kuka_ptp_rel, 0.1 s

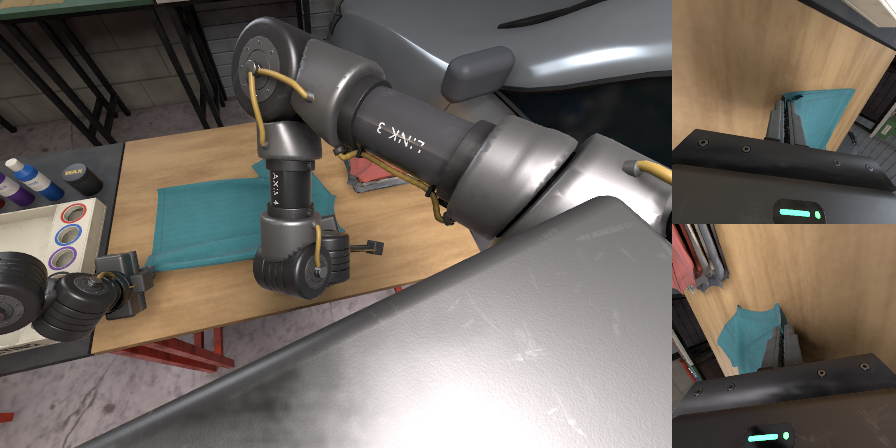R joints 91 -20 -144 127 -83 -35 168, 400 -151 32, 53 -26 -81, -81 12 -57, 4. L joints 83 43 -123 124 -34 -54 43, 487 234 32, 56 -12 -82, 79 -23 57, 4. Torso joints 755. Base. Head -25 60. Camera 111 -28 634, 45 -21 -87, -42 -91 0

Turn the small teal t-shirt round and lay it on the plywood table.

R: GRIP(0.0)
L: GRIP(0.0)
